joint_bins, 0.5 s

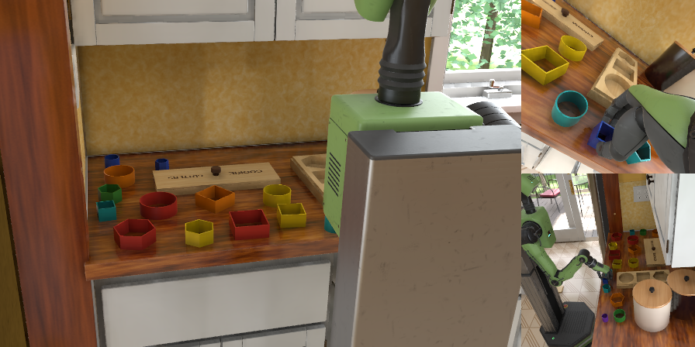R joints 11 -1 124 -98 -2, 487 -149 35, 0 0 -100, 100 3 0, 28, tips 15 24 124, 24 66 126, 6 68 125, -10 41 64. Torso joints 750. Base. Camera -776 372 710, 90 -18 -39, -19 -98 2

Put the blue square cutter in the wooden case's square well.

144 128 136 104 128 34 128 129 128 128 127 128 128 126 128 128 128 125 128 128 128 128
